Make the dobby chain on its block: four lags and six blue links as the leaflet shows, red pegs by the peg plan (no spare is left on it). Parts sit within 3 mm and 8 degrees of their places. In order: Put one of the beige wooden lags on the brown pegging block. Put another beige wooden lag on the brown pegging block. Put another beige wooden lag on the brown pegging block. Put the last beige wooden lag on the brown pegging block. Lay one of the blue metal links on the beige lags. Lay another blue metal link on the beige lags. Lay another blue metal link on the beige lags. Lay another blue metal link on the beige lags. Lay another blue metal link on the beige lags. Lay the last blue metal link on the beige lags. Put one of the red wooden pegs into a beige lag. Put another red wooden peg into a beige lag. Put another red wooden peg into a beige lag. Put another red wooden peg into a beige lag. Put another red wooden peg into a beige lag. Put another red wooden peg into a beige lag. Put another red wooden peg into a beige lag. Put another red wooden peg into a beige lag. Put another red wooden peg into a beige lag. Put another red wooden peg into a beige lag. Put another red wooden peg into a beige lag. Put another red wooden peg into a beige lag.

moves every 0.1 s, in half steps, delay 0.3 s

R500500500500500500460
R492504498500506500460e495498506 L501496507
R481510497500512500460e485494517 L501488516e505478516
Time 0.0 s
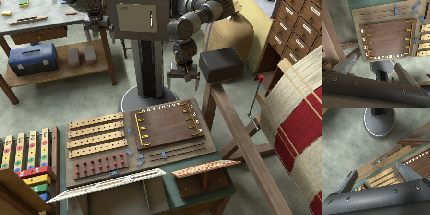C551 R423697517500600500599500489110e362628531 L520715454500600500401500511110e558642502

R458522494500528500460e466492532 L501472537e511454535
R432534492500544500460e449492548 L501454559e515432555
R409546489500558500471e437496558 L502438580500502500500e522422572
R400550489500564500500e438498560 L501432590e526428576
R396554487498568499500e436512550 L504430594e532442573
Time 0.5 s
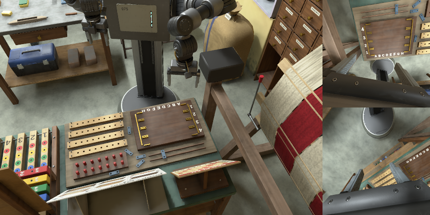C551 R416701516500600500596500472060e356627536 L520710460500600500401500511110e560634508

R397554486497568501500e440520543 L506432593e533452571
R396554483499568502500e442530535 L507432591e525450578
R395554482500570500500e442540531 L505434590e522452581
R395554485500570500500 L504444576
R395554486499570502500 L502456557502502501500
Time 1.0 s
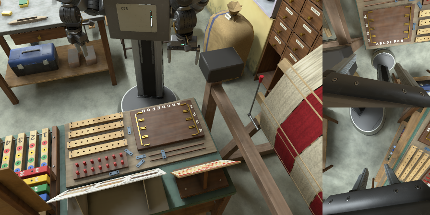C551 R391714512500600500567500425046e341631548 L521694482500600499401500512110e567620526

R394556484499570502500 L501474532
R396556480499568502500
R397556481499568502500e456552525
R398552484499566502500e464546522
R414544488499556502500
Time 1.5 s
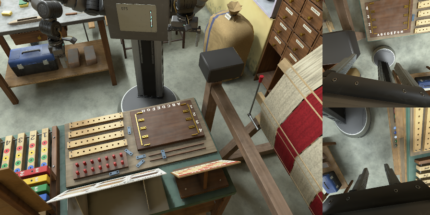C551 R366727508501600500514500401046e326644554 L522685495500600500401500513110e571615536

R435532491499542502500
R461520493499526502500
L502500501
hold
hold
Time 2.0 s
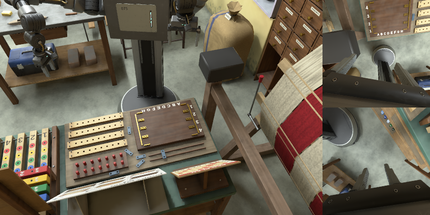C551 R347737505500600500473500404046e320653558 L521685495500600500401500513110e571614536

R500498500500500500500
hold
B500500501
B503500508
B508500522
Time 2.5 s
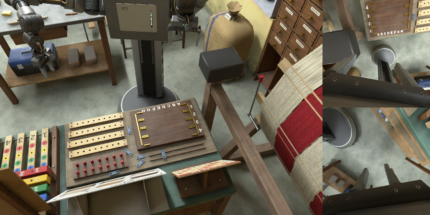C551 R347737505500600500471500404046e320654558 L521685495500600500401500513110e571614536

R502500496 B513500537
B518501550
R505500494 L505502496500500500500 B521501560
L505502498 B524501568
L504500502 B526502572
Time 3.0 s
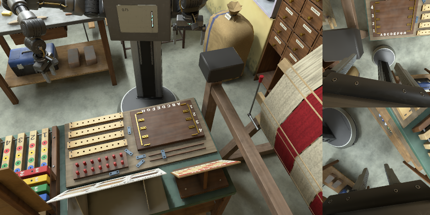C551 R359737485500600500483500401046e325654539 L534685496500600500400500500110e576614542

B527502576
R503500499 B526502573
B524502568
B521501561
B518501550
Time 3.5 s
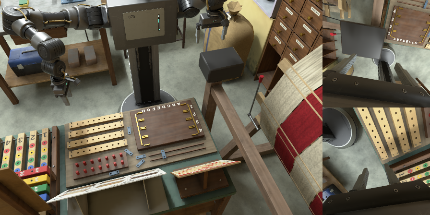C551 R391737450500600500507500400046e347653490 L558685503500600500403500476110e589614559

R496498503 B514501539
B509501526
R495500502
L496498500
hold
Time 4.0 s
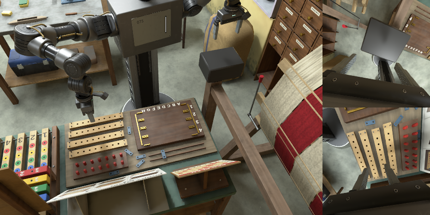C551 R419737431500600500524500403046e368653462 L574685511500600500408500460110e595614572

hold
hold
hold
hold
hold
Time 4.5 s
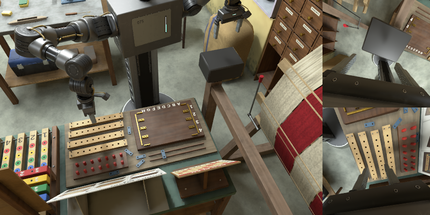C551 R418737431500600500524500403046e368654462 L574685511500600500408500460110e594614572

hold
hold
hold
B500500500
hold
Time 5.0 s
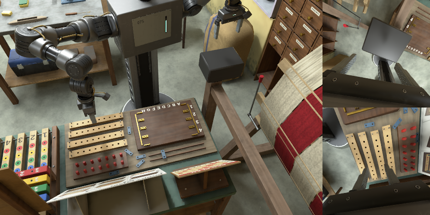C551 R418737431500600500524500403046e368654462 L573685511500600500408500460110e594614572

hold
R501510498
R504524497
R505548496
R508568493
R509584491
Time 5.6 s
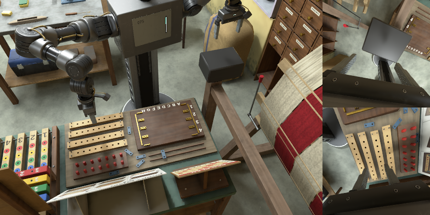C551 R418739431500600500524500403046e368655462 L574685511500600500408500460110e594614572

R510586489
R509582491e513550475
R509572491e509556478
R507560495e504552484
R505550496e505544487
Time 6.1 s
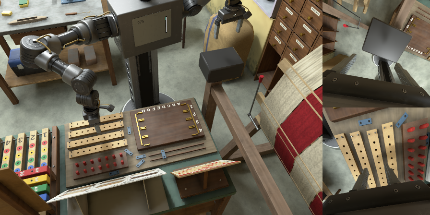C551 R421760428500600500524501403046e372664455 L574685511500600500408500460110e594614572

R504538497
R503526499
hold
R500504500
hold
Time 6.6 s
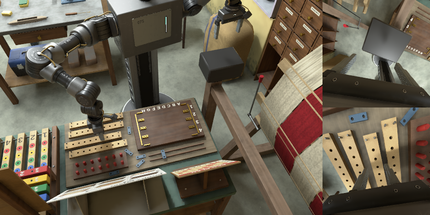C551 R422769427500600500524500403046e373673452 L574685511500600500408500460110e595614572

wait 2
R488502496
R473506491
R447510484
R430514480e456526525
R431514481
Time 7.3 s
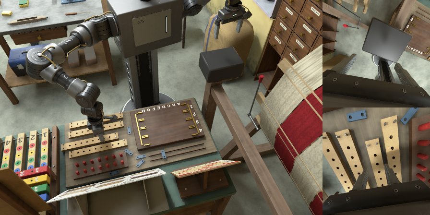C551 R419771426500600500524500403046e372674453 L574685511500600500408500460110e595614572

R447514484
R471516490
R491520495499502502500
R500518500
R500512500
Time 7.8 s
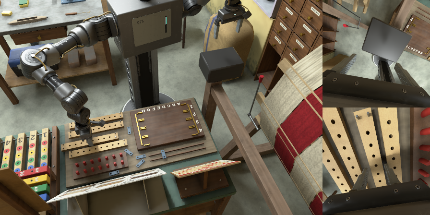C551 R406774422500600500524500403046e364679457 L573685511500600500408500460110e595614572

R500506500
R500502500
hold
R500500500500500500481
hold
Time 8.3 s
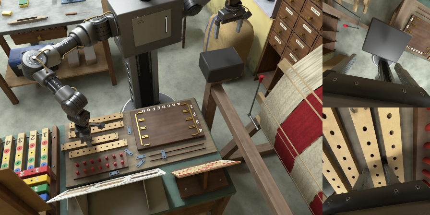C551 R406777422500600500524500403046e365680457 L573685511500600500408500460110e595614572

hold
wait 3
R500486500
R502472501
R512462506
R529464513
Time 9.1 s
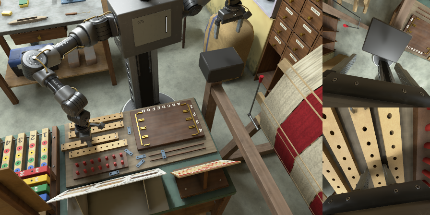C551 R406776422500600500524500403036e365680457 L574685511500600500408500460110e595614572

R559470526
R586480535
R603484544
R608486544e574480461
R611488546500500500500
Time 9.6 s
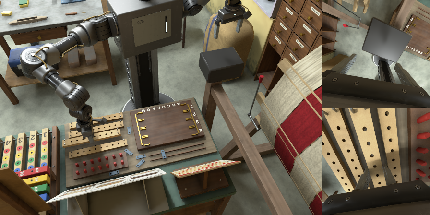C551 R414769425500600500523500403036e368676455 L573685511500600500408500460110e595614572

R611492546
R612494548
R610496548500500500500
R610496548e613488472
R609496547499500502500
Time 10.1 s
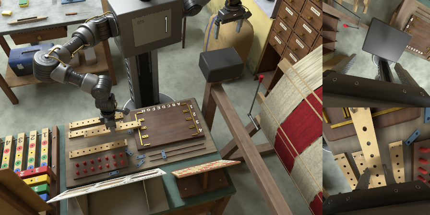C551 R440767437499600499523500403036e389673445 L574685511500600500408500460110e594614572

R609494547
R610496548
R611496546
R606496543502500501500
R596496540
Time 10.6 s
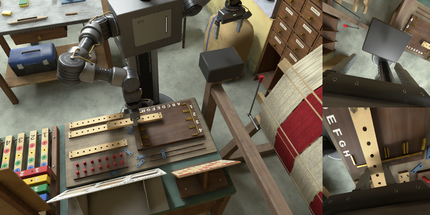C551 R470766450498600499523499403036e417671441 L574685511500600500408500460110e594614572

R585496537e591496515
R568498530e573496515
R557498525
R540502518
R528506512
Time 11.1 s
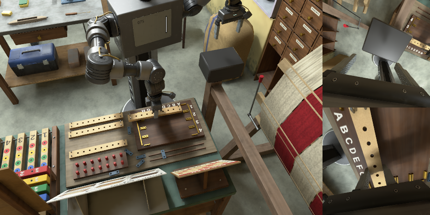C551 R490765458497600500523500403036e441671443 L574685511500600500408500460110e594614572

R513504505
hold
hold
hold
hold
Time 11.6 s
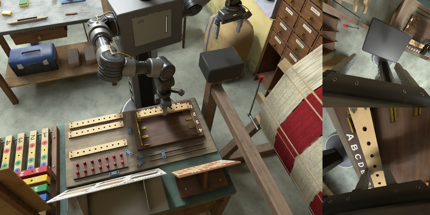C551 R498766462497600500523500403036e447672445 L574685511500600500408500460110e595614572

R493502510
R488506519
R489508517
R494510508
R497512501
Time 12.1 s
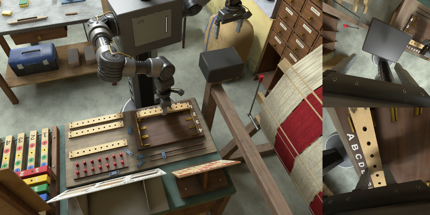C551 R497766463497600500523500403036e447672445 L574685511500600500408500460110e595614572

R500514500
R502510501
R504508502
R504510502499500497500
R502512501501500494500
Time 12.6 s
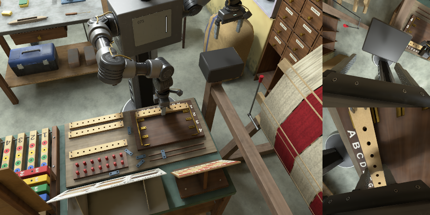C551 R496769464497600500523500403036e447674444 L574685511500600500408500460110e595614572

hold
hold
R499500502
hold
hold
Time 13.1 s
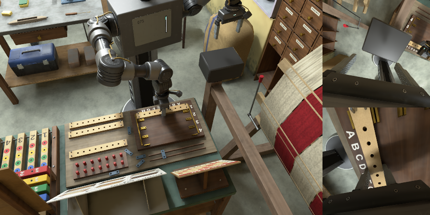C551 R497771464500600500523500403036e446676444 L573685511500600500408500460110e595614572

hold
R500500500500500500514
R500500500500500500506
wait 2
R500498500
R500486500
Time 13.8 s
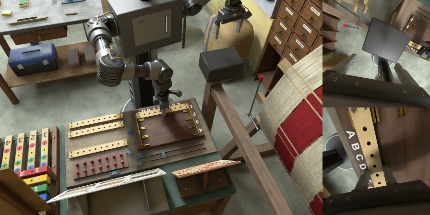C551 R497771465500600500523500403042e446676444 L574685511500600500408500460110e595614572

R496472498
R485464494
R466466492
R437478483
R407490475500500500504
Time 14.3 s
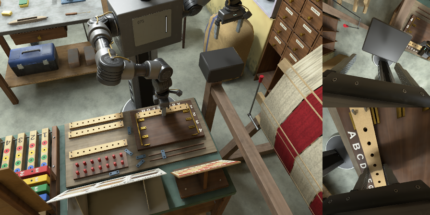C551 R496768464500600500523500403042e444673444 L574685511500600500408500460110e595614572

R388496468e387490489
R381498468e375490494
R380498468500498500500
R378500467
R380506468
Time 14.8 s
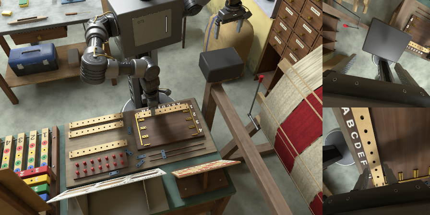C551 R477764459500600500523500403046e422670441 L574685511500600500408500460110e594615572

R382512467
R382512467e380512533
R384512468
R394510470
R407512475
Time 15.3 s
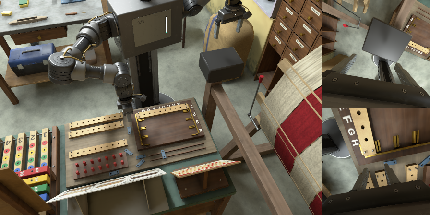C551 R445766450500600500524500403046e390673445 L574685511500600500408500460110e594614572

R421510478
R437508483
R454510488
R472512493
R488510496
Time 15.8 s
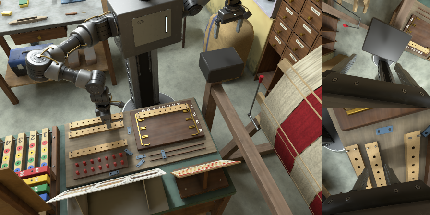C551 R425768444501600500524500403046e368677455 L573685511500600500408500460110e595614572

hold
hold
hold
hold
R494502499500498500500
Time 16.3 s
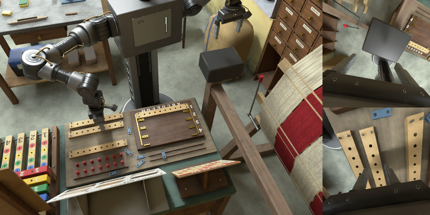C551 R420770442500600500524500403046e366678456 L574685511500600500408500460110e595614572

R486506497
R471512494
R462514492
R462514492
R471512492
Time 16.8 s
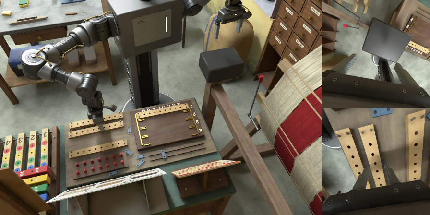C551 R416771442500600500525500403046e364679457 L574685511500600500408500460110e595614572

R484516496e493500505
R495520497
R500518500
R500514500
hold
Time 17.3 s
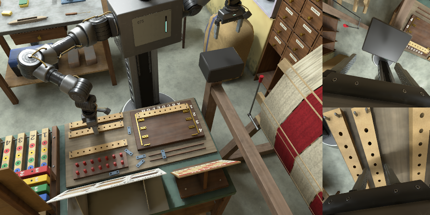C551 R411775440500600500525500403046e360681460 L574685511500600500408500460110e595614572

R500502500
hold
R502500501500500500481
hold
R500500500
hold
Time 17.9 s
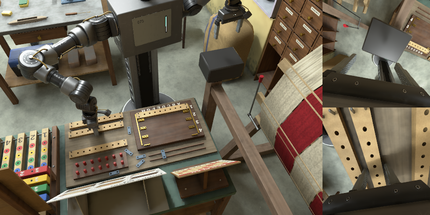C551 R411777440500600500525500403046e360682460 L574685511500600500408500460110e595614572

hold
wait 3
R500488500
R502476501
R513462502
R527456505
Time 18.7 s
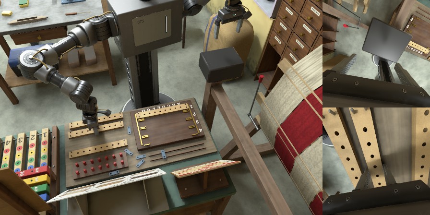C551 R411776440500600500525500403036e360681460 L574685511500600500408500460110e595614572

R557452507
R583454509
R602462512501500503500
R610472514e603462447
R613484515
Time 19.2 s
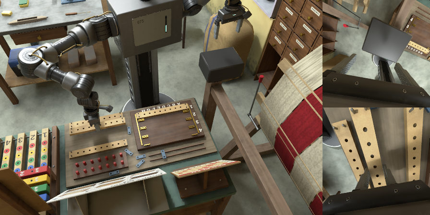C551 R419767441500600500524500403036e366676456 L573685511500600500408500460110e595614572

R616492515500500500500
R618496515
R619498514
R618498515500502500500
R616498515499502502500
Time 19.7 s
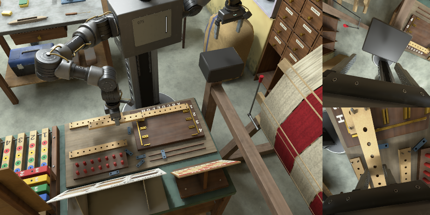C551 R445762445499600500524500403036e393670444 L574685511500600500408500460110e594614572

R612496514e623490493
R604496513e613472504
R588498512e594472510
R576498510
R570504509
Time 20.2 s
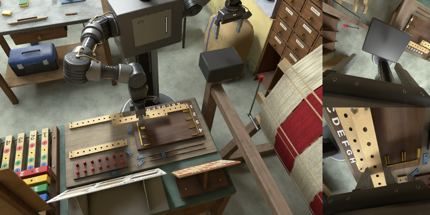C551 R473762448497600500523500403036e423668441 L574685511500600500408500460110e594614572

R568506508
R563512508499500502500
R557510507
R542512506
R525512504
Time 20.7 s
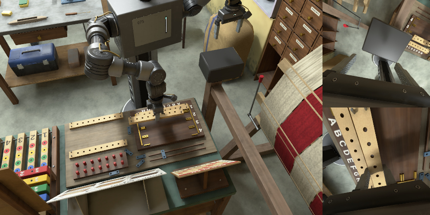C551 R492763451497600500523500403036e441668444 L574685511500600500408500460110e594614572

R511508501
hold
hold
hold
hold
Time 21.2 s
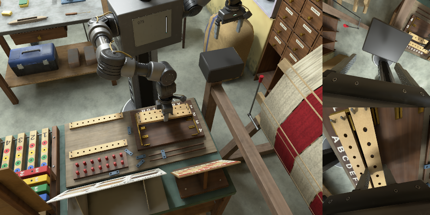C551 R500766452497600499523500403036e447670445 L574685511500600500408500460110e594614572

R500508500
R500518500
R500520500
R500516500
R502510501
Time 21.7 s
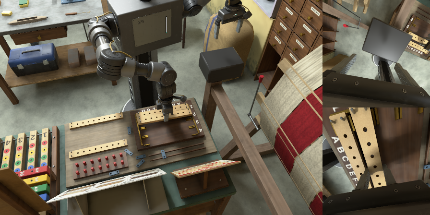C551 R500767452497600499523500403036e448671445 L574685511500600500408500460110e594614572

R504508502501500498500
R504510502500500496500
R499512502501500494500
hold
R500504500501500498500
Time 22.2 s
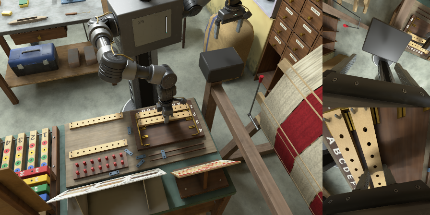C551 R500770452498600499523500403036e448673445 L574685511500600500408500460110e594614572

hold
hold
hold
R500502500500502500514
R500500500500502500506
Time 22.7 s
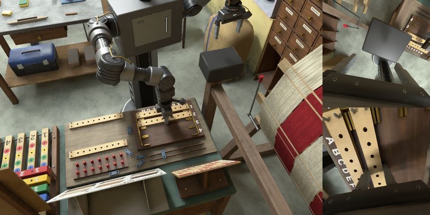C551 R500771452500600500523500403036e446674444 L574685511500600500408500460110e594614572

hold
hold
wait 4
R500492500
R500478500
R493466496
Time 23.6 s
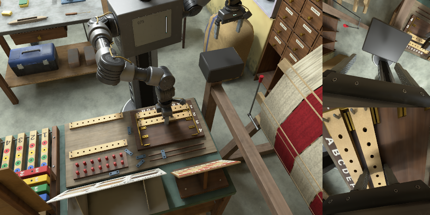C551 R500771452500600500523500403042e446674444 L574685511500600500408500460110e594614572

R483462494
R463470481500498500500
R436484467
R413494455500500500504e412488487
R399498451500500500500e404490489
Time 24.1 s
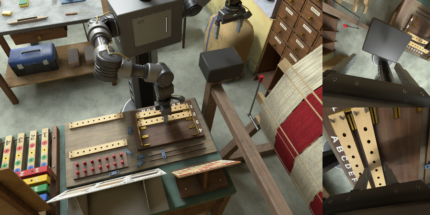C551 R497765450500600500523500403042e442670444 L574685511500600500408500460110e594614572

R398498450e400492494
R400498449e400496498
R399500448e400498503
R399504448500498500500e407504506
R397508447e414504510
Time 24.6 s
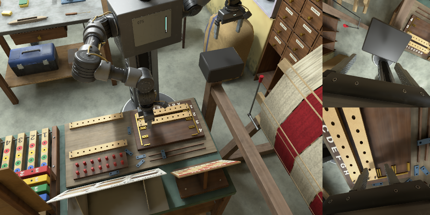C551 R474764438500600500523500403046e419668441 L574685511500600500408500460110e595614572

R399510448
R398512450
R401514452
R408512455
R420510459
